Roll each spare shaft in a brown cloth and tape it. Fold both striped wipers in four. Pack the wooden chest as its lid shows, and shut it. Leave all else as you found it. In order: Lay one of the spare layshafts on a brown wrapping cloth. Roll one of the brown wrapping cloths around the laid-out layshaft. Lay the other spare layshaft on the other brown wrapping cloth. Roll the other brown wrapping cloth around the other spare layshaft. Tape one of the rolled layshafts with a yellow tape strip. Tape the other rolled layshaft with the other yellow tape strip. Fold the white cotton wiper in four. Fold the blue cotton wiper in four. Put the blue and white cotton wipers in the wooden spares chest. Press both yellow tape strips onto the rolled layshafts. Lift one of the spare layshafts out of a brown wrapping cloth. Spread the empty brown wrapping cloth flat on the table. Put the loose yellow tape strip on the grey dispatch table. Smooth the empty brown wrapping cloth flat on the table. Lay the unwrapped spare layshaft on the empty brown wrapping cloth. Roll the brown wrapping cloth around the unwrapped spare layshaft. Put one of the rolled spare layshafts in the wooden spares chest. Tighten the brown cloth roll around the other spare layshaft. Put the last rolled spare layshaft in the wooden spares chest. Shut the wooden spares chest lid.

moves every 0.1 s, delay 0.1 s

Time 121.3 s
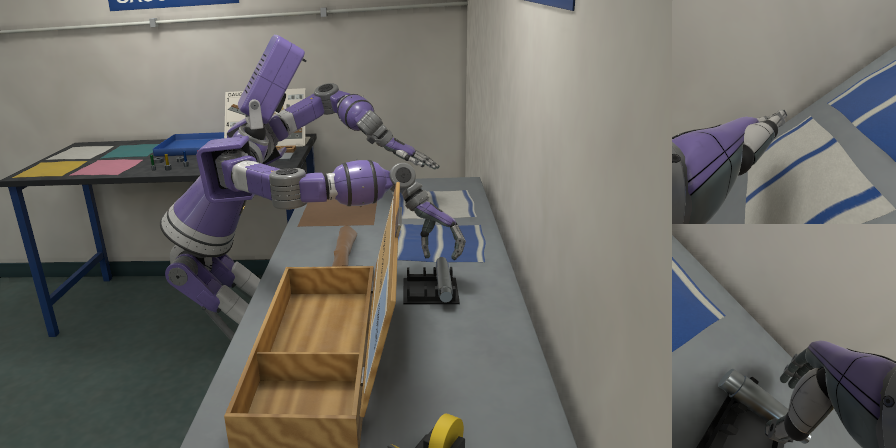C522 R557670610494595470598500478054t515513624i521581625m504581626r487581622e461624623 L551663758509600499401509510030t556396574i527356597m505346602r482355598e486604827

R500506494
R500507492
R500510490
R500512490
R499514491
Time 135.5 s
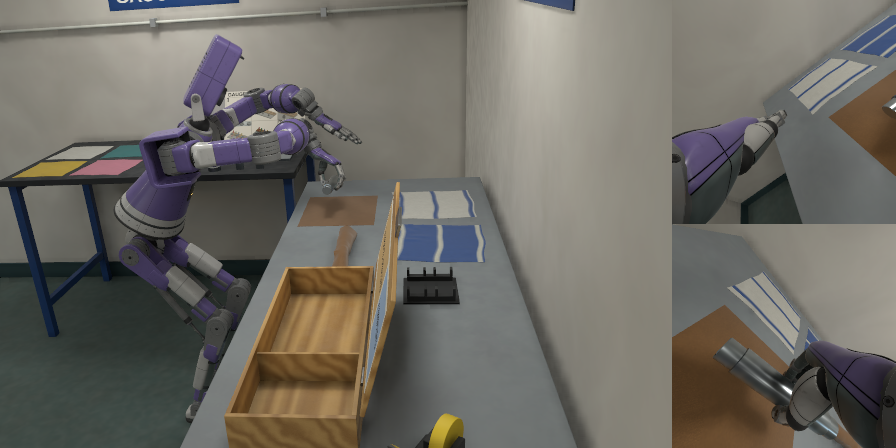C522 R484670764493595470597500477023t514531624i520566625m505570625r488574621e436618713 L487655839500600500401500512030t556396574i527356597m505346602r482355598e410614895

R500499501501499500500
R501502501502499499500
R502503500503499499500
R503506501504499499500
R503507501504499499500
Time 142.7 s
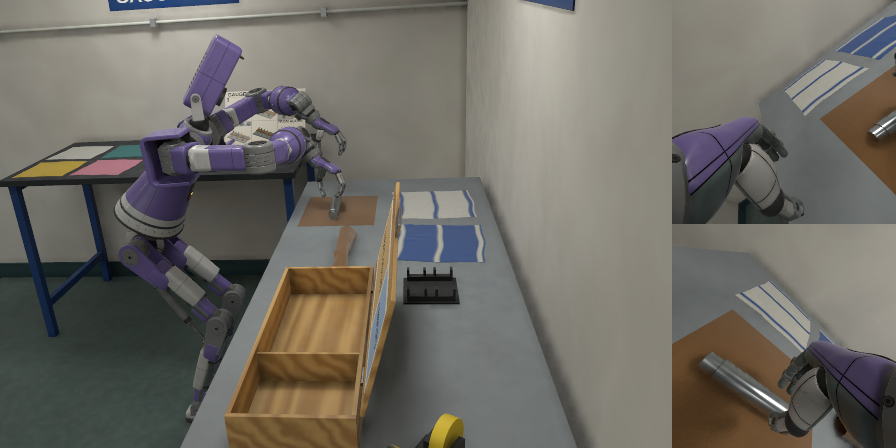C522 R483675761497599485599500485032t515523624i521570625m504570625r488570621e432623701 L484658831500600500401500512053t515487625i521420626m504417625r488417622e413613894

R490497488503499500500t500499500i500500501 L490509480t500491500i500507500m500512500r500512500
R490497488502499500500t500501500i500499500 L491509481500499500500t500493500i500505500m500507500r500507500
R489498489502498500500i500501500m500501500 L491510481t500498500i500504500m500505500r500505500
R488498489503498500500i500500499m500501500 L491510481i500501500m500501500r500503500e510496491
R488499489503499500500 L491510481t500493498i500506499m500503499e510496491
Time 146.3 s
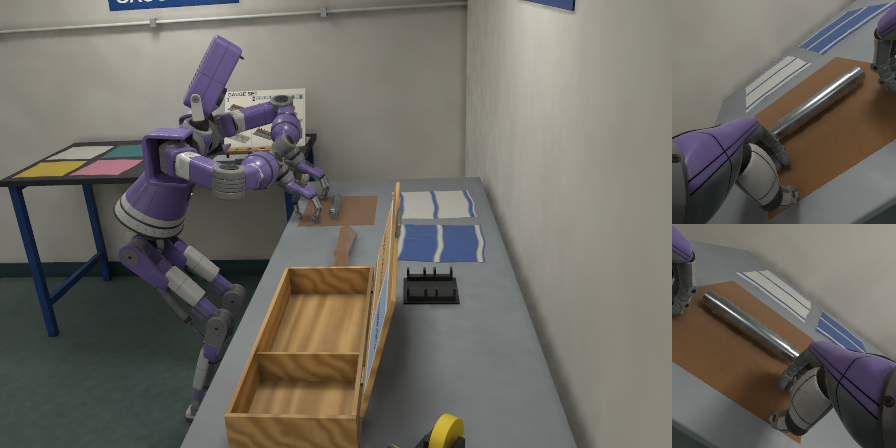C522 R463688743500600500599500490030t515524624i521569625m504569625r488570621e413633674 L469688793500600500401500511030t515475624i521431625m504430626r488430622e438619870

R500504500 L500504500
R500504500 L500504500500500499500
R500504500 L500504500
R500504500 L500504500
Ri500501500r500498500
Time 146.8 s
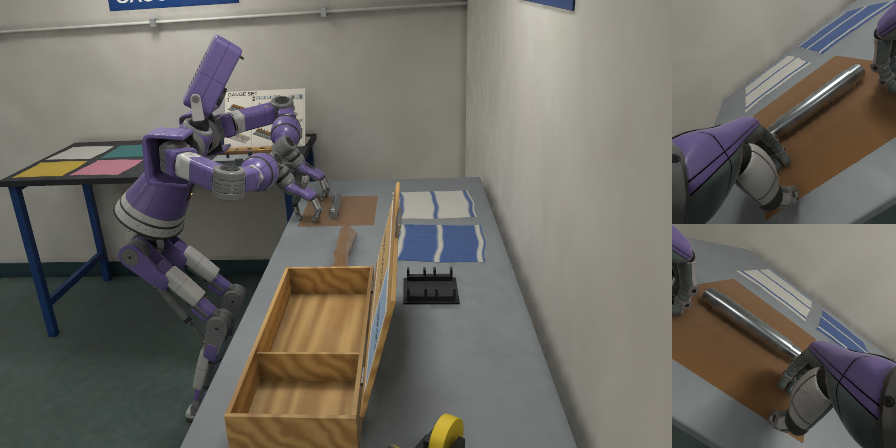C522 R463690743500600500599500490030t515524624i521569625m504569625r488570621e413633674 L469690793501600500401501511029t515475624i521431625m504430626r488430622e438620869

Rt500504500i500499500m500499500r500495500 L500504500
Rt500509499i500496500m500498500 Lt500500501
Rt501510498i500495499m500497499 Lm499500500
Rt501509498i500495499m500497499r500498500 Lm500502500r500501500
R501503500t501514496i500491498m500494499r500497500 Lt500495500i500504500m500506500r500505500
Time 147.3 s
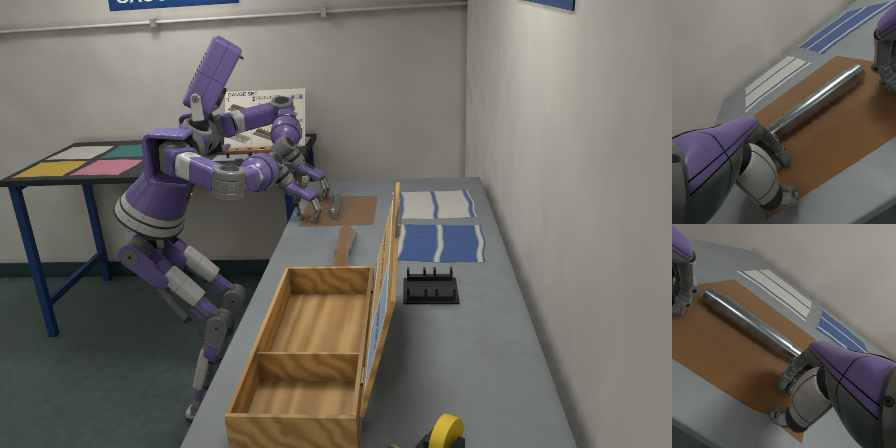C522 R463690744500600500599500490021t516531623i521566625m504567625r488565621e413634674 L469690793501600500401501511029t515475624i521431625m504430625r488430622e438620869

Rt502521492i499486496m500492498 L501504501
R501502499t502520492i499487496m501492498r500497500 L502504501t500494500i500504500m500506500r500505500
R501502499t501514494i499490497m501493498r500497500 Lt501494500i500505500m500506500r500505500
R502501499i500490497r500497500 L502504500t500495500m500506500r500505500
Rt502513494i500489496m500496499r500497500 L502504500t500494499i500505500m500506499r500505500e501498498
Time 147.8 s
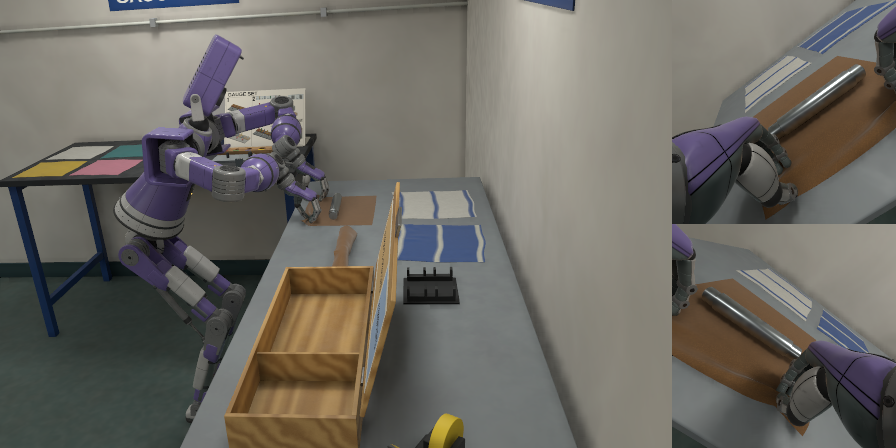C522 R463690743500600500599500490000t516546619i520558623m505557622r488561621e413634675 L469689793500600499401500511018t515471625i521437625m504439626r488437622e438620869

R503502499t502514494i500488496m500496500r500497500 L502504500t500494499i500505500m500506499r500505500
Ri499487496r500497500 L502504500t501494500i500505500m500506500r500505500
R502502500t502515493m500496499 Li500505500r500505500
R502502500i499486495m500495498r500497500 L502504501t500496500i500505500m500505500r500505500
Rt502517492i500485494 L503504501t500494500i500505500m500506500r500505500
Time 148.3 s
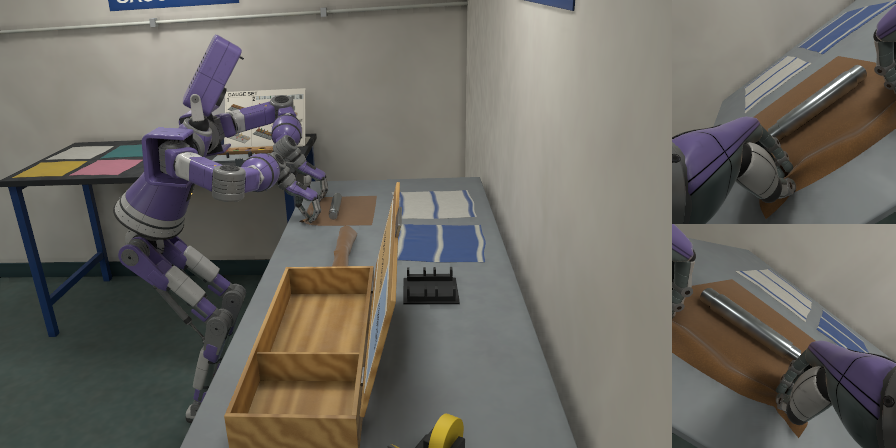C522 R464690743500600500599500490000t516546620i520558624m505555623r488557621e413634675 L470690793501600499401501511005t515466625i521444626m504447626r488445622e438619869

R503502499 Lt500493500i500506500r500505500
Ri500485495r500499500 L502504500t500493500i500506500m500504500r500505500
R502503500t502517492 L502505500t500492499i500506498r500504500
R502503500m500495499r500499500 Lt501490498
Rt502518492i498485494r500498500 L502505501t501491498m500503499
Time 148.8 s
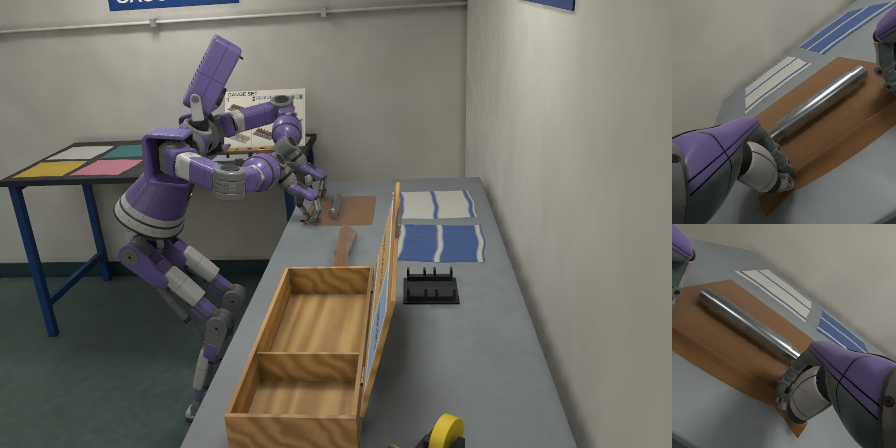C522 R465690743500600500599500490000t516547620i522557624m504554623r488554621e413634675 L470689793501600499401501511000t514463626i521450625m504451626r488452622e438619869

Rt502518491 Lt502479492i499509496m501506496
Ri498484494m500494498r500498500 Lt504467486i498516493m501509495
Rt503519491 Lt505462482i497519491m501510494
R501502499 L501503501
R501499499i498483493m501494497r500499500 L502501501
R502495499t502520490 L502497501
R503490499m501493497r500499500 L503491500
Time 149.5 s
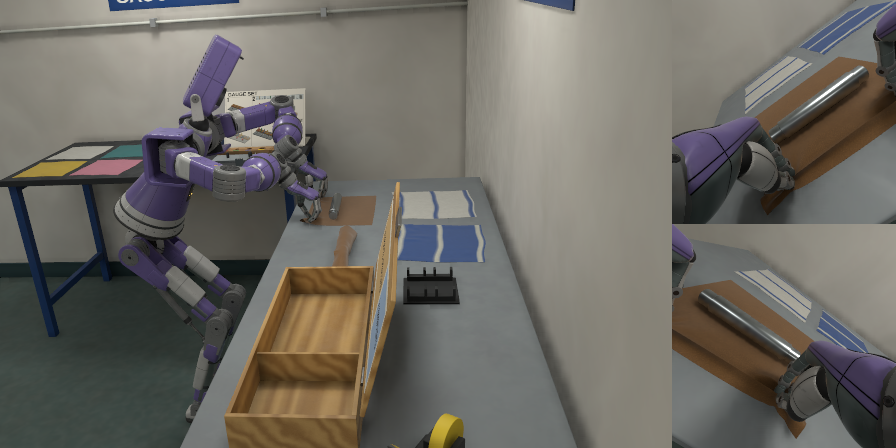C522 R465689743500600500599500490000t516547621i522557625m504553624r488552621e413633675 L471689793500600499401500511000t514461626i521451625m505452626r488453622e438619869

R504487499t502520490r500499500 L503487500
R504487499 L503487500
R503489500i497482492r500499500 L503489500
R502491500i497481492 L503491500
R501494500t502520489 L501494500
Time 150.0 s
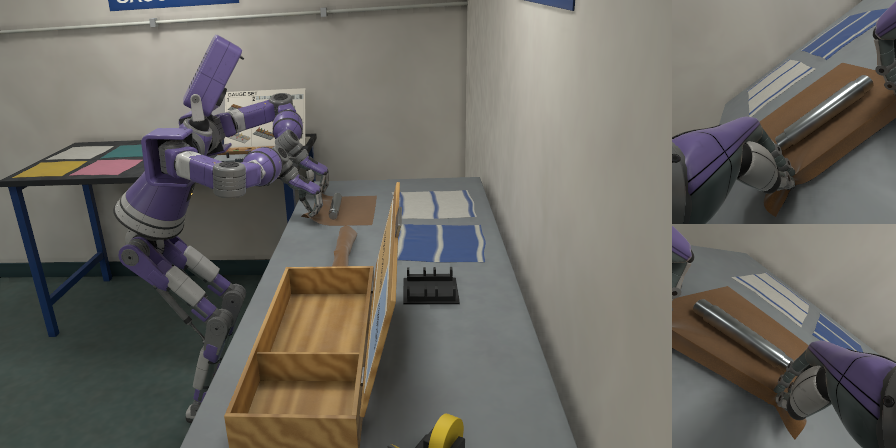C522 R467684743500600500599500490000t517548621i523557626m504553624r488550621e414631675 L472684793501600500401501511000t514461626i521451625m505452626r488453622e438617869

hold
Rm500493496r500499500 L500500500
hold
Lm500511494
hold
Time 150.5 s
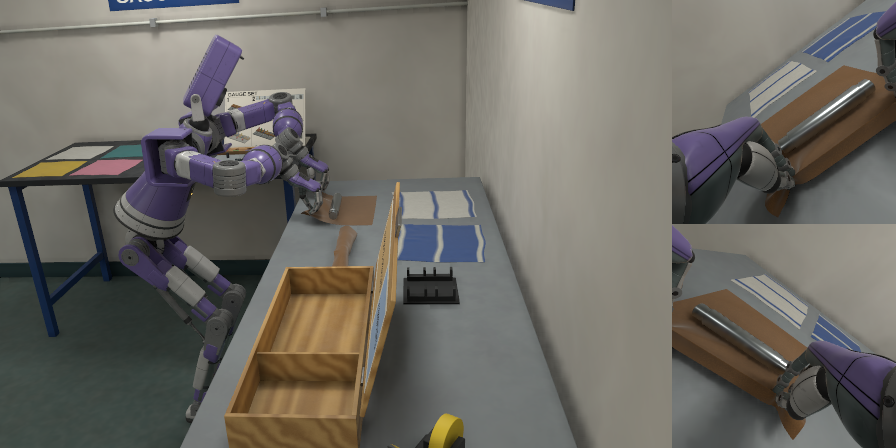C522 R467682743500600500599500489000t517548621i524556626m504550623r488549622e414630675 L473682793501600500401501511000t514461626i521451625m505452626r488453622e437616869

Rm501495498
R500501499
hold
hold
R501500500
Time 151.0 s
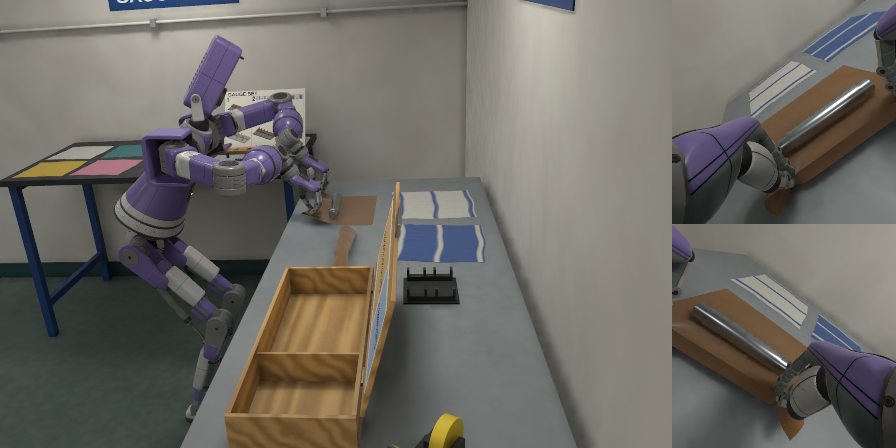C522 R467683743500600500599500490000t517548621i524556626m504549623r488549621e414630675 L473683793501600500401501511000t514461625i521451625m504453626r488453622e438616869

hold
hold
hold
R500499500 L501499500
R502497499 L502497500
R504495499500500501500 L504495500500500501500
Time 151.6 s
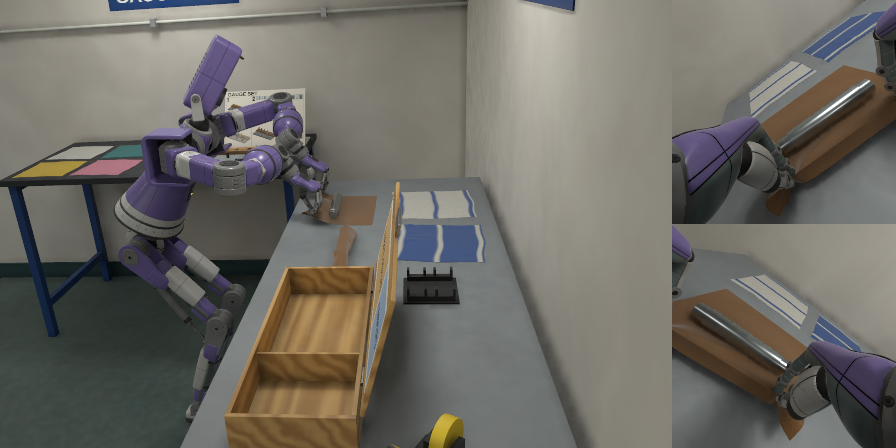C522 R468682743500600500599500490000t517548621i524556626m504549623r488549621e414630675 L473682793501600500401501511000t514461625i521451625m504453626r488453622e438616869

R505494498 L505494501
R506493498500500502500 L507492501501500502500
R508492497 L509492500501500502500e500491497
R509493497500500502500 L510493499501500503500
R511494497501500503500 L511494500501500503500
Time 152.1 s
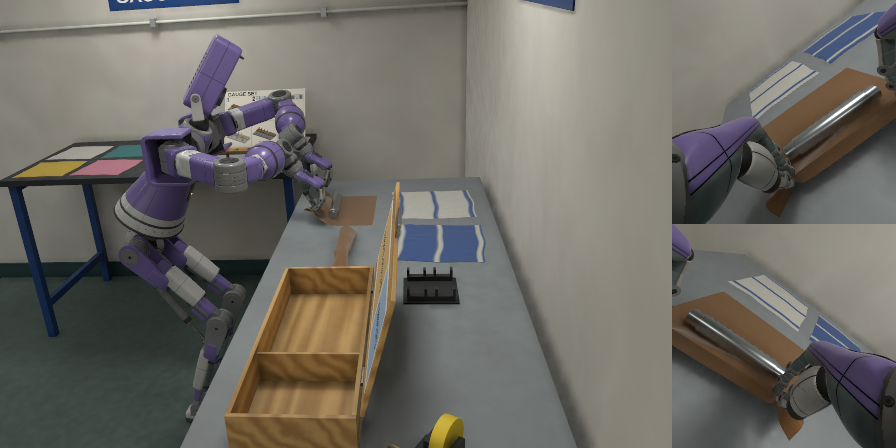C522 R471678742497600500599503490000t517548621i525556626m504549623r488549621e415627676 L477678793497600500401497511000t514461625i521451625m504453626r488453622e438613868

R511496497501500504500 L512496500501500504500
R512496497500501505500 L513496499501500505500
R512497497500501505500 L512496499501500505500
R512497497500500505500 L512497499500499504500
R512497497500500505500 L513498499500499504500
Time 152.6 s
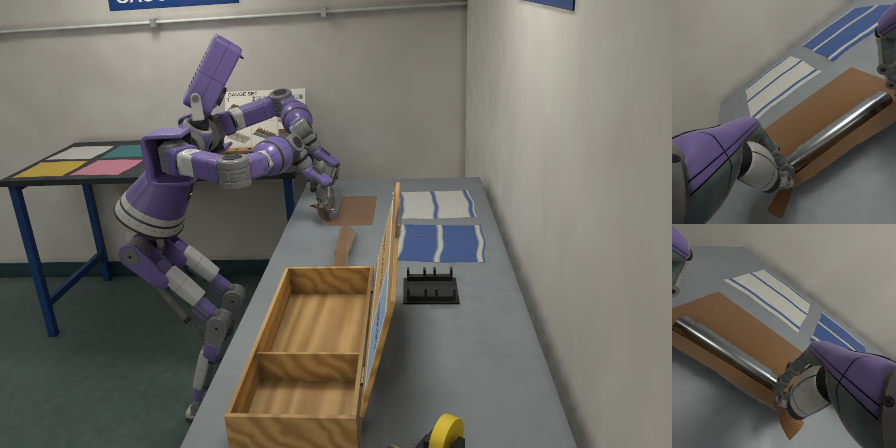C522 R477677742488599501599512490000t517548621i525556626m504549623r488549621e418626679 L482676792489599501401489511000t514460625i521451625m504453626r488453622e439612865

R513498497501500505500 L513499499501500505500
R513500497501500505500 L513500499501501506500
R513501497501500506500 L513501499501500506500
R513502497500500506500 L513502499501500506500
R513502497500500507500 L513502499502500507500
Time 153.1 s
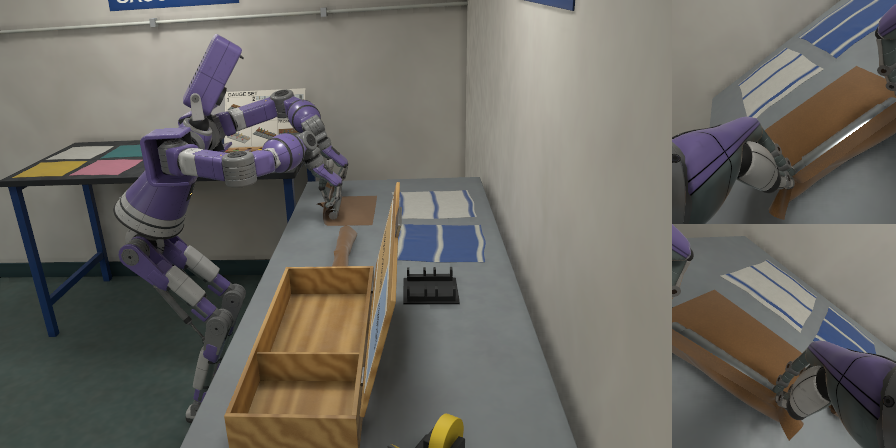C522 R483676741478598502597522490000t517548621i525556626m504549623r488549621e422625683 L489676792479598502403479511000t514460625i521451625m504453626r488453622e441613861

R513503497501500507500 L513503499502500507500
R512503496501501507500 L513503499501500507500e505500486
R512504497501500508500e509498512 L513504499501500508500
R512504497501500508500 L513504499502500508500
R513504497501500508500 L512504499502500508500
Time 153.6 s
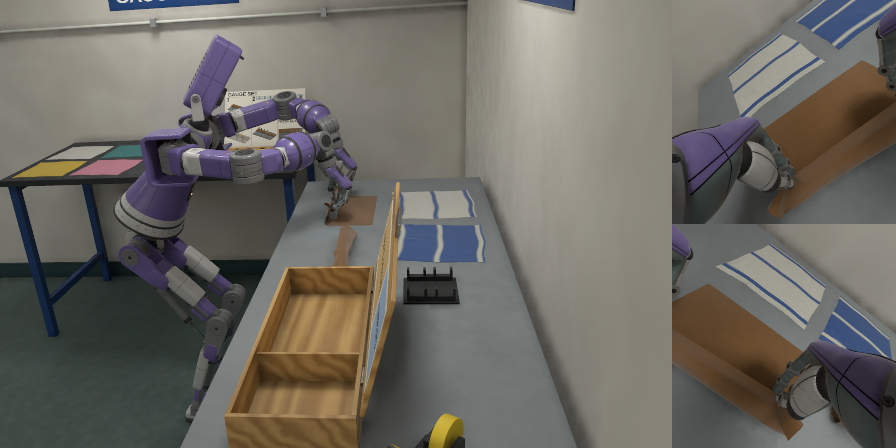C522 R488677740467594504594534490000t517548621i525556626m504549623r488549621e425626688 L494677791467594503406467510000t514460625i521451625m504453626r488453622e444613855

R511507497501500508500 L511507500502500508500
R511506497501500508500 L511506500501500508500
R509506497500500508500 L510506500501500508500
R508507498500500508500 L509507500502500508500
R507508498501500508500 L507508500502500508500
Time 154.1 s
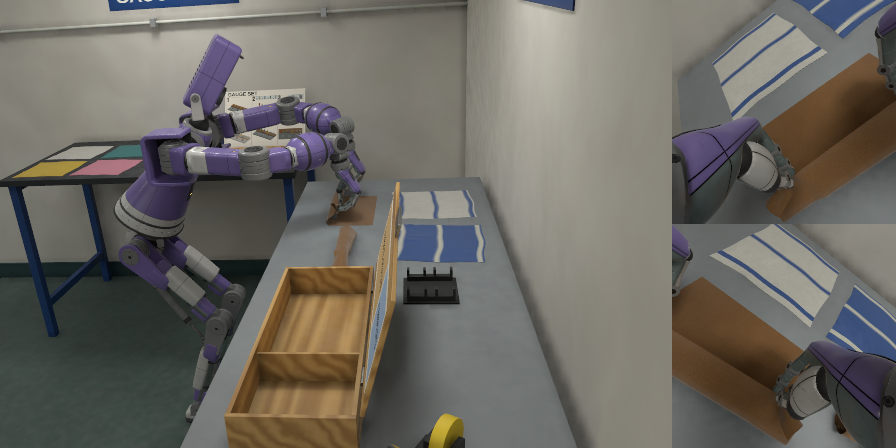C522 R493680740452588505587548491000t517549621i525556626m504549623r488549621e431626699 L499680790452588505413452510000t514460625i521451625m504453626r488453622e448618844

R506508498501500508500 L506508500501500507500
R504507498501500507500 L505507500501500506500
R502506499500500505500 L503506501501500505500
R501504499500500503500 L502504501501500503500
L501502501501500502500
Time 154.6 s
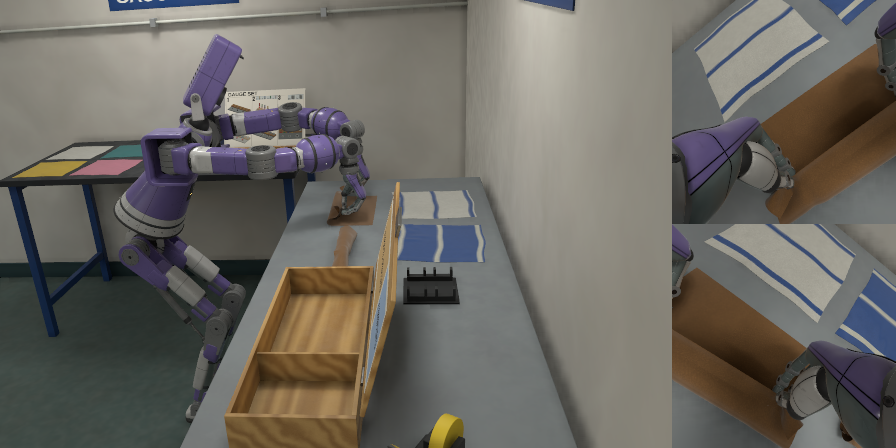C522 R495683740444582506582557492000t517549621i525556626m504549623r488549621e434628706 L501683790444583506418444509000t514460625i521451625m504453626r488453622e449621837

R500501498
L500501501
hold
R500501499t501519490 Lt505466483i497519491m501510494
Rt500510495i496487495m501501499r499504501 Lt504476489i498510495m501503496r499496500
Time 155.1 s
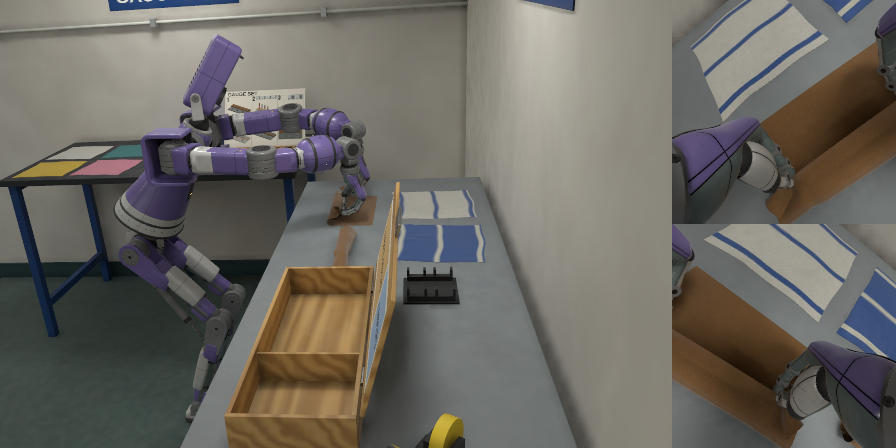C522 R495683740443582506582557492000t517549621i525556626m504549623r488549621e435628706 L501683790443582506419443509000t514460625i521451625m504453626r488453622e449622836

Rt499493501i497499498m500509501r500507500 Lt502496496i499496499m499490500r499488500
Rt498481503i498507499m500515502r500512500 L500501501500500500500t500510499i499486500m498487500r500484500
Rt498478504i498508499m500515502r500515501 Lt501513500i500485500m499488500r501489500
Rt498482503i498509500m500510501r500510500 Lt501515501i500486500m500489500r501491500
Rt499493502i499504501m500503501 L500500500t500506500i500495500m499494499
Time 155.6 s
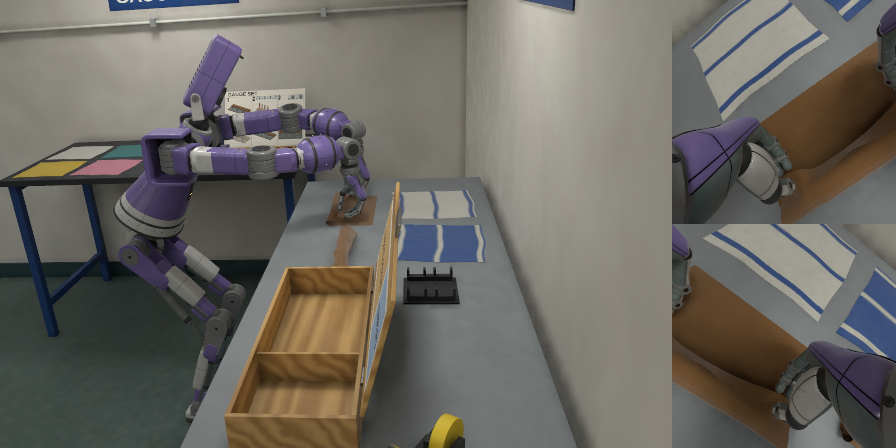C522 R495683739443582506582557492018t515531624i522563625m504564625r487563622e435628706 L501683790443582506419443509016t515469624i521437625m504439625r488438622e449622836

Rt500499500r500501499 Lt500501500m500497500
hold
Ri500499500
Rt500501500
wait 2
R503501500500500499500 L502500500500500499500
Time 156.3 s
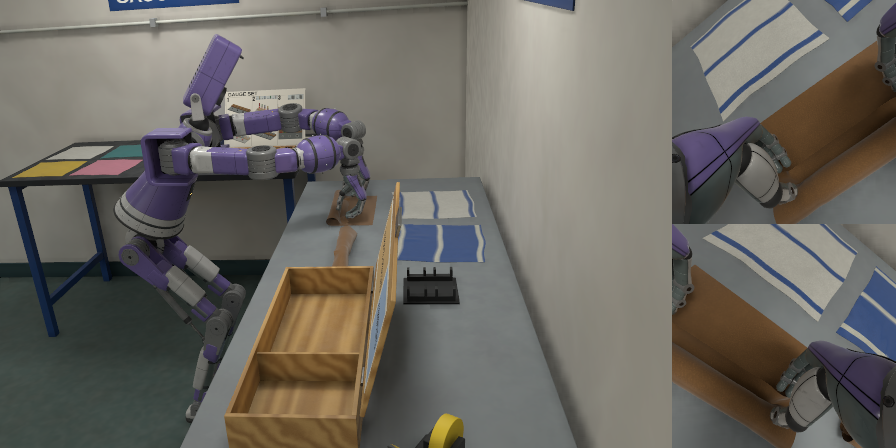C522 R495684739443582506582557492022t515528624i521565626m504565626r487566621e435628706 L501683790443582506419443509022t515472624i521434625m504434625r488434622e449622836

R506501499499500497500 L505501499500500498500
R509502498499500495500 L508502499499500496500
R512501498499500492500 L510502498499500494500
R515500497499500490500 L512501498499500491500
R516497496498500488500 L512499498498500490500
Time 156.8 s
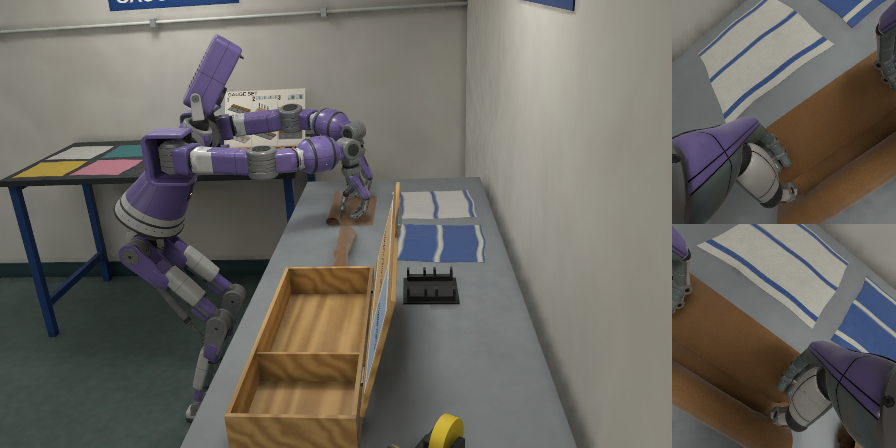C522 R500684739450587505586550491022t515528624i521565626m504565626r487566621e435628706 L505684790449586506415448509022t515472624i521434625m504434625r488434622e449622836

R515493494498500488500 L512496498498500490500
R513489492498500488500 L511493496498500490500
R507486489499500489500 L509490494498500489500
R501486487499500490500 L506488495498500489500
R498486486499501491500 L501487494499500488500
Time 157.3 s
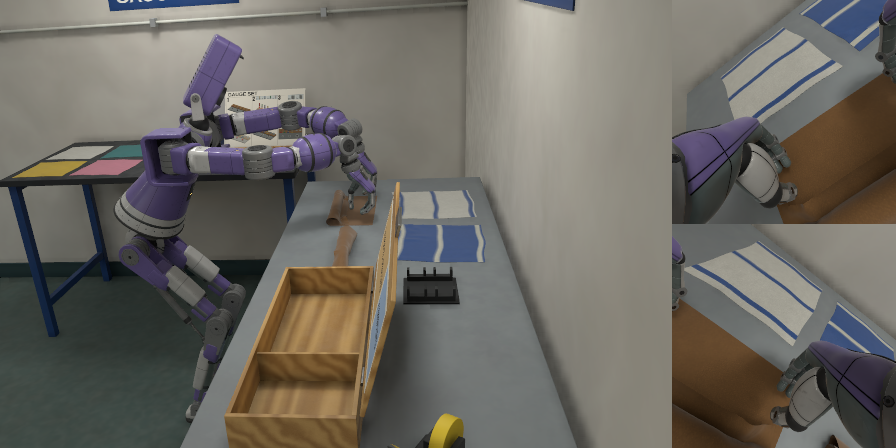C522 R506679734471596503595530490022t515528624i521565626m504565626r487566621e431626698 L511681788467594503406467510022t515472624i521434625m504434625r488434622e449619840

R496487485499500493500 L497488493499500488500e497485513
R495488483499500494500 L494488492498500489500
R495489483499500495500 L491489492498500490500
R494489483499500495500 L490489491498500491500
R493490483500500496500 L489490491498500492500
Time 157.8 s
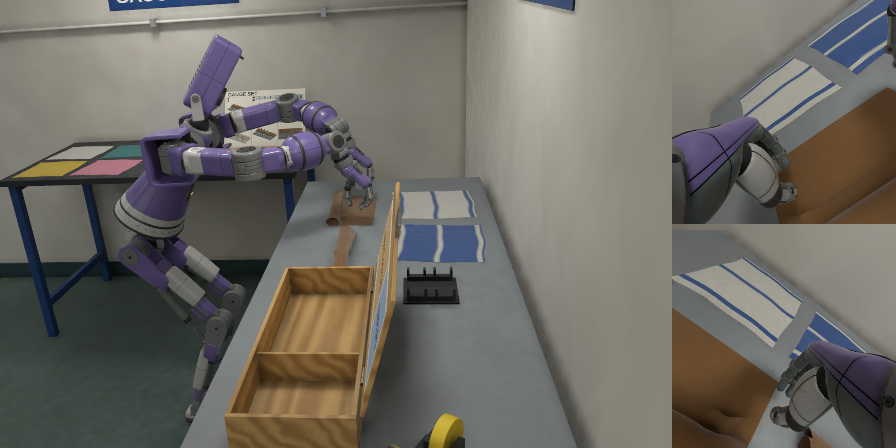C522 R505673726482598501598518490022t515528624i521565626m504565626r487566621e425624688 L509675784486599502402486511022t515472624i521434625m504434625r488434622e447613846

R493491483500500496500 L489491492499500493500
R493491484500500496500 L489492492499500493500
R492492485499500497500 L489493493499500494500
R493493487499500497500 L490494494499500495500
R495495491 L493495496
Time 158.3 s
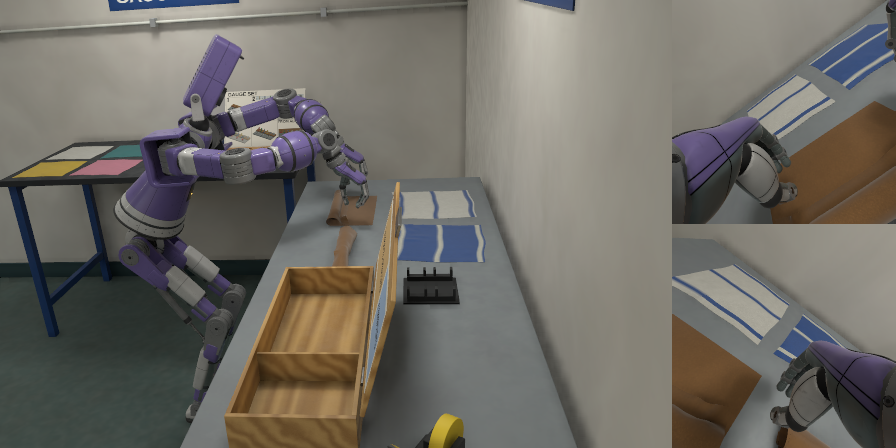C522 R502669718488599501599512489022t515528624i521565626m504565626r487566621e420623681 L504671780498600500401498511022t515472624i521434625m504434625r488434622e445610849

R496496494500500499500 L495497497500500498500
R498498496
hold
hold
hold
Lt504498500i500496501m500499500
